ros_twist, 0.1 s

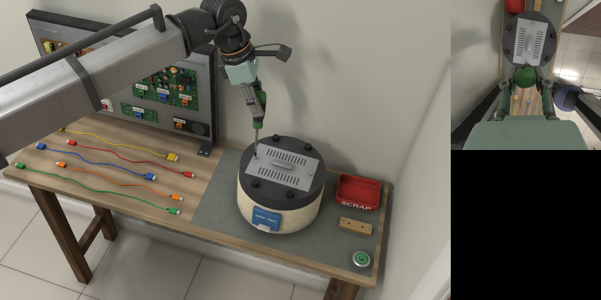R 711 -499 322, 7 -34 -94, -98 -19 0, 32. Base. Camera -15 -709 986, 63 25 -73, 37 -93 0

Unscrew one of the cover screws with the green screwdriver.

twist: {linear: {x: 0.003, y: -0.005, z: 0.000}, angular: {x: -0.03, y: -0.01, z: -2.13}}
gripper: {position: 0.000}
cmd_vel: {linear: {x: 0.000, y: 0.000}, angular: {z: 0.00}}
